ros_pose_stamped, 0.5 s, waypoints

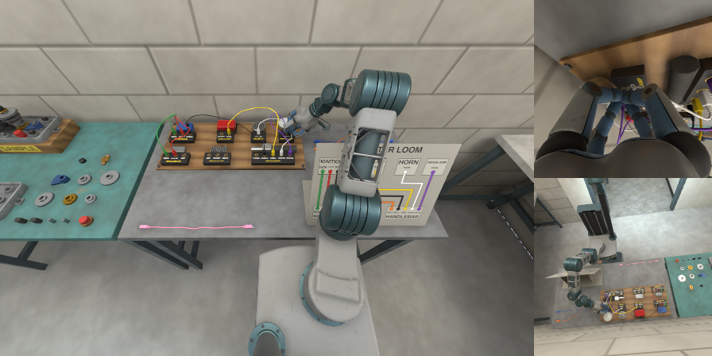R 696 83 914, 25 51 -82, -53 78 33, 11, tips 0 -11 154, 6 0 153, 0 19 157, -15 0 157. Base. Head 2 56. Camera 10 165 1536, 56 2 -83, 3 -100 0
pose: {position: {x: 0.6957, y: 0.0834, z: 0.9138}, orientation: {x: -0.240, y: 0.924, z: 0.227, w: 0.194}}
gripper: {position: 0.0112}
thumb: {thumb_x: 0.0000, thumb_y: -0.0114, thumb_z: 0.1541}
index: {index_x: 0.0059, index_y: 0.0000, index_z: 0.1529}
middle: {middle_x: 0.0000, middle_y: 0.0188, middle_z: 0.1572}
ring: {ring_x: -0.0155, ring_y: 0.0000, ring_z: 0.1571}
base: {forward: 0.0000, left: 0.0000, turn_left: 0.000}
head: {pan: 0.032, tilt: 0.982}

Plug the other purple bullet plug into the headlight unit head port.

pose: {position: {x: 0.6956, y: 0.0831, z: 0.8940}, orientation: {x: -0.239, y: 0.925, z: 0.226, w: 0.192}}
gripper: {position: 0.0005}
thumb: {thumb_x: 0.0000, thumb_y: -0.0015, thumb_z: 0.1482}
index: {index_x: -0.0079, index_y: 0.0000, index_z: 0.1430}
middle: {middle_x: 0.0000, middle_y: -0.0072, middle_z: 0.1421}
ring: {ring_x: 0.0095, ring_y: 0.0000, ring_z: 0.1421}
